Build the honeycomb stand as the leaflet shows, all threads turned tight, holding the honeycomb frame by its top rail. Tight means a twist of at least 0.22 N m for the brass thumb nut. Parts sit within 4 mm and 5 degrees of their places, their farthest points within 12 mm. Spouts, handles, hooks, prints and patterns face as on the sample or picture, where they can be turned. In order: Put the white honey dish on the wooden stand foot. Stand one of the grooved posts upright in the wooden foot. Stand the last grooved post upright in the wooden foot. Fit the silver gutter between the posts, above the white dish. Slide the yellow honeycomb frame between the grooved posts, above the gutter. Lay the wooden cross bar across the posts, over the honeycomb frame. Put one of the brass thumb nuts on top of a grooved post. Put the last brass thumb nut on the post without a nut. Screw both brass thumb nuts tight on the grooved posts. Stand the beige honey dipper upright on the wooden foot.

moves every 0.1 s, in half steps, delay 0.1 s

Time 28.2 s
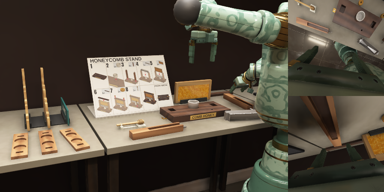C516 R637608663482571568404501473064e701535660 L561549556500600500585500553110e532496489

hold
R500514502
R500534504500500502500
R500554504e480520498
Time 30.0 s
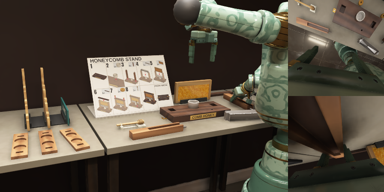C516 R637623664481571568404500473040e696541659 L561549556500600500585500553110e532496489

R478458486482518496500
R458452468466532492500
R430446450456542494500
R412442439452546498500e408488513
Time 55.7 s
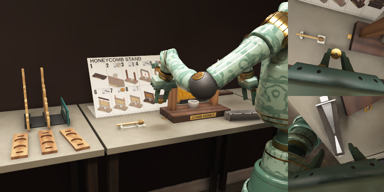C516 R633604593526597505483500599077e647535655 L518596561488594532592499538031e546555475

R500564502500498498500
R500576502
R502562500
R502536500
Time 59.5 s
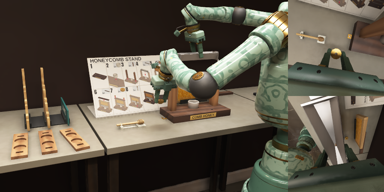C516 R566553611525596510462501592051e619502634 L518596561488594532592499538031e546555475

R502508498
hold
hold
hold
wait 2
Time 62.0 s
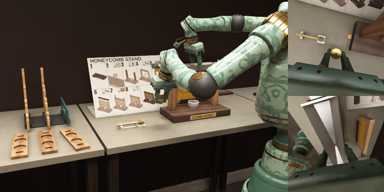C516 R566568611525596510462500592051e618512634 L518596561488594532592499538031e546555475

R500558500
R502560500
R502558498
R502558498
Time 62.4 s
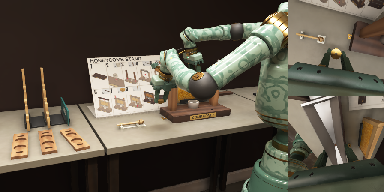C516 R566581611525596510462500592051e619523633 L518596561488594532592499538031e546555475

R500558498
R500556500
R502550500
R502536498
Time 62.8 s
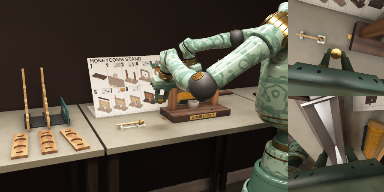C516 R566594611525596510462500592051e619531631 L518596561488594532592499538031e546555475

R502522498
R500514500
R500510500
hold
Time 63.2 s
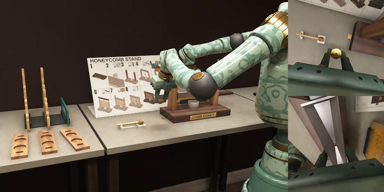C516 R566600611525596510462500592051e619534630 L518596561488594532592499538031e546555475

hold
R502502500500500498521
hold
hold
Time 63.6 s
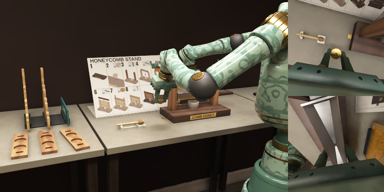C516 R566600611525596510462500592069e619534630 L518596561488594532592499538031e546555475

hold
hold
hold
R502494500
R502480500
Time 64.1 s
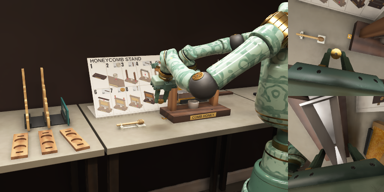C516 R566600611525596510462501592072e619534630 L518596561488594532592499538031e546555475

R502462504500500502500
R504444528498500506500
R508438558494500512500
R513450592492500516500
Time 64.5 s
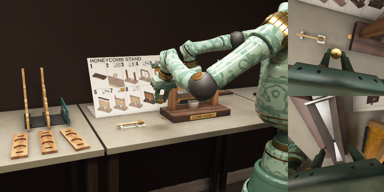C516 R567591615522597509462500592072e623528638 L518596561488594532593499538031e546555475

R517468614492500516476
R517482624494500516500
R517488624494500516500
R517490622494500514500
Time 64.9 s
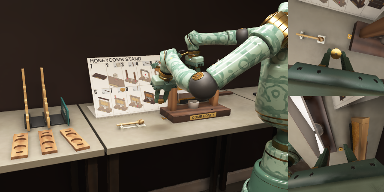C516 R570585639510599504462501592048e637527651 L518596561488594532592499538031e546555475

R519492614496500512500
R515494586498500510500
R508496554498500508500
R504498524
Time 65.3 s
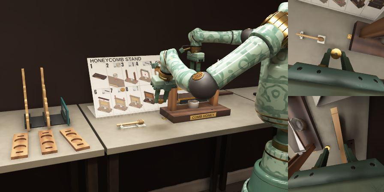C516 R573583660501600500461500592048e645528655 L518596561488594532592499538031e546555475

hold
hold
R500498498
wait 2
R500498498
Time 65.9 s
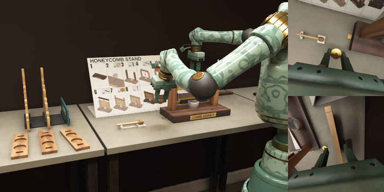C516 R573583662500600500461500592048e645528655 L518596561488594532592499538031e546555475

hold
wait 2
R500514500
R500534500
R500554500
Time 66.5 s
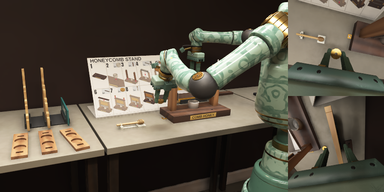C516 R573587662501600500461500592048e645530655 L518596561488594532592499538031e546555475

R500564502
R500552502
R502532500
R502514500
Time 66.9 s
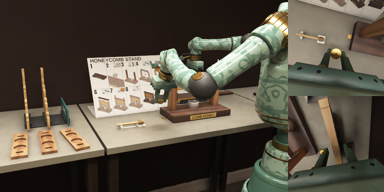C516 R573597662501600500461500592048e644535653 L518596561488594532592499538031e546555475

R502506500
R500502500
hold
hold
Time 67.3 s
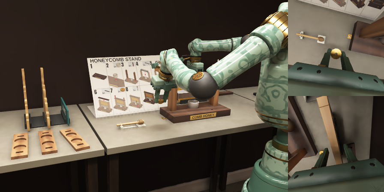C516 R573599662500600500462500592048e644536652 L518596561488594532592499538031e546555475

R500498498500500500460
hold
hold
hold
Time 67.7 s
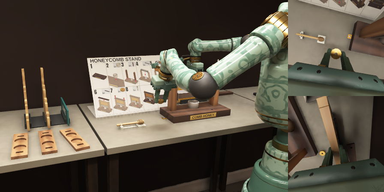C516 R573599662501600500462500592020e644536652 L518596561488594532592499538031e546555475

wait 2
R502480500
R502456498
R498420490
R494390478
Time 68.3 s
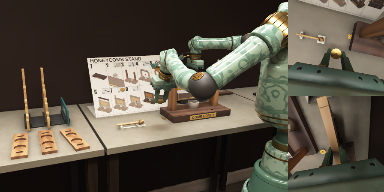C516 R573590661501600500462501592020e644532654 L518596561488594532592499538031e546555475

R488378458
R482382442
R476386430
R474386430
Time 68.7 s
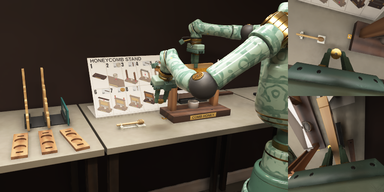C516 R569566651501600500462500592020e640519655 L518596561488594532592499538031e546555475

R470386432
R468386434
R472388428
R479394418
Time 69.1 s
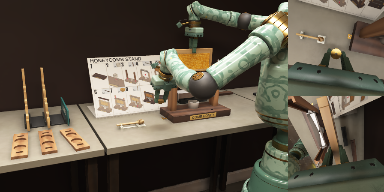C516 R563543636501600500462501592020e632503649 L518596561488594532592499538031e546555475

R495408406
R509426396498500500500
R517458404
R515486420
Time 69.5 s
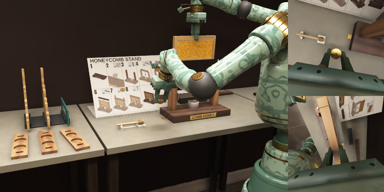C516 R563528616501600499462501592020e628490642 L518596561488594532592499538031e546555475

R510516454e490514496
R504530484e492528504
R502524498e498520506
Re500504502
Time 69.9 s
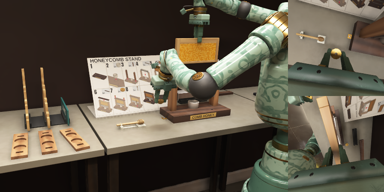C516 R564533610501600499462501592020e627493642 L518596561488594532592499538031e546555475

hold
hold
hold
R502500500
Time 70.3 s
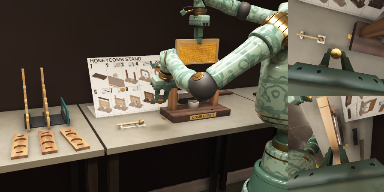C516 R564533610501600499462501592020e627493642 L518596561488594532592499538031e546555475

R502504500
R502506498
R502506498502500500500
R502508500
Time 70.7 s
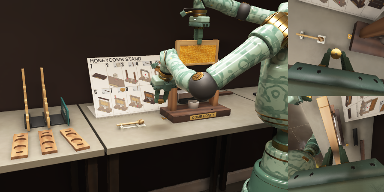C516 R564535610501600499462501592020e627494642 L518596561488594532592499538031e546555475

R502508500
R502508500
R500506498
R500504498
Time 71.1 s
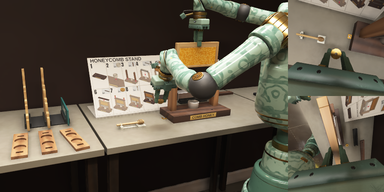C516 R564538610501600500462501592020e627496643 L518596561488594532592499538031e546555475

R502502498
hold
hold
R502496500
hold
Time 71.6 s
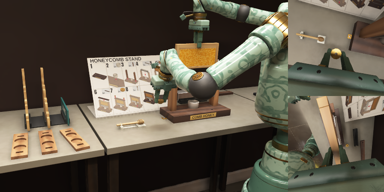C516 R564539610501600500462501592020e627497643 L518596561488594532592499538031e546555475

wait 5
R502512500
R502530500
R504548500
R502558500
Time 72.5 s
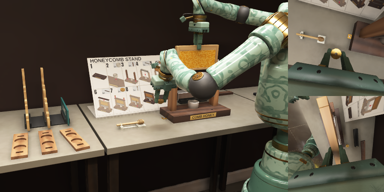C516 R564543610501600500461501592020e627501644 L518596561488594532592499538031e546555475

R502562498
R502560498
R502560498
R502556498
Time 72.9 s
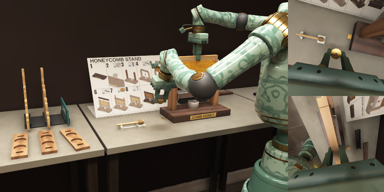C516 R564557610501600500462501592020e627511645 L518596561488594532592499538031e546555475

R502542500
R502526500
R504514498
R502510498
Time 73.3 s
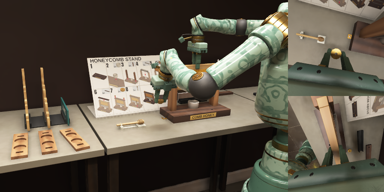C516 R565566610501600500462501592020e627516645 L518596561488594532592499538031e546555475

R502504500
hold
hold
hold
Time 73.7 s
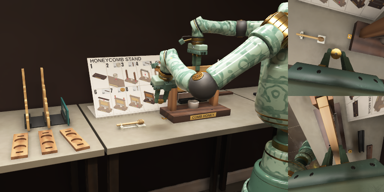C516 R565568610501600499462501592020e628516645 L518596561488594532592499538031e546555475

R502500500500500500521
hold
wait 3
R500498498
R500488498
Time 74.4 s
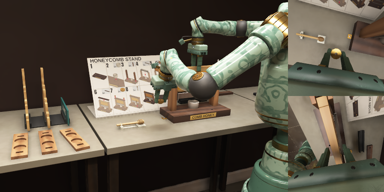C516 R565568610501600499462501592041e628516645 L518596561488594532592499538031e546555475

R502474500e500490500
R506456512
R514440534
R526448564
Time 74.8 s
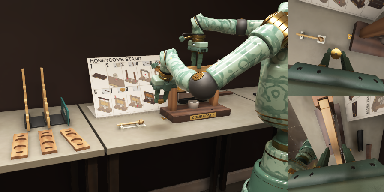C516 R565561612501600499462501592041e629511647 L518596561488594532592499538031e546555475

R537474594
R543502612
R545520616
R543532612e566538536
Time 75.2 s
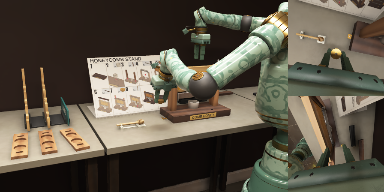C516 R573557632500600499462501592041e642512656 L518596561488594532592499538031e546555475

R541544608500498500500
R541556606502498500524
R541562602
R545566596
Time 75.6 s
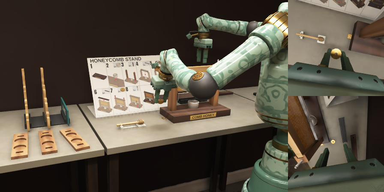C516 R582568655501600499461501592065e654521661 L518596561488594532592499538031e546555475

R549570590
R553574586
R557578582
R559578578500498502500
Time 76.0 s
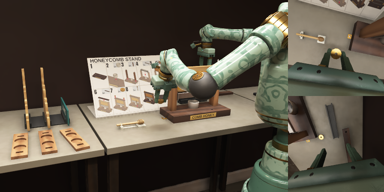C516 R592583675501600499461501592065e664530662 L518596561488594532592499538031e546555475

R560578572
R562578570502500500500
R560576566
R550564554
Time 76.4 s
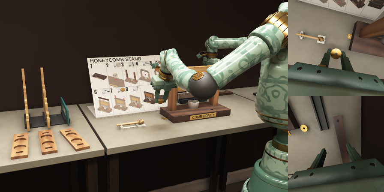C516 R606600690501600499460501592065e671536662 L518596561488594532592499538031e546555475

R534544538
R518524520
R506508508
hold
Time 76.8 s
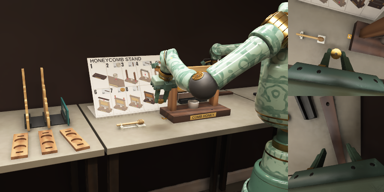C516 R612609698501600500460501592065e672539661 L518596561488594532592499538031e546555475

hold
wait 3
R498498498
hold
hold
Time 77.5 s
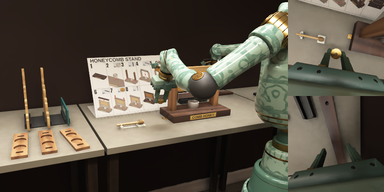C516 R612609698500600500460500592065e672539661 L518596561488594532592499538031e546555475

hold
R502516500
R500538500
R500562502
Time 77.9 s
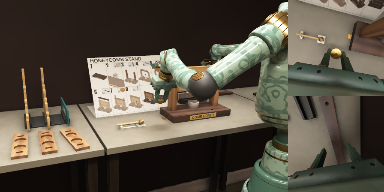C516 R612611698500600500460500592065e671540660 L518596561488594532592499538031e546555475

R500570502
R500558500
R500534500
R502516500
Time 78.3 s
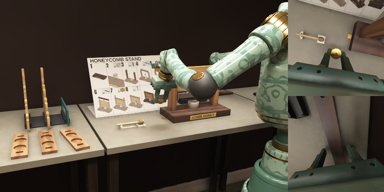C516 R612624698501600500460501592065e666546657 L518596561488594532592499538031e546555475

R502508500
hold
hold
R500498500500500500462
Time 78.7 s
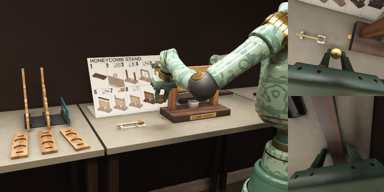C516 R612626698500600500460500592065e666546657 L518596561488594532592499538031e546555475

hold
hold
hold
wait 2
R500480496
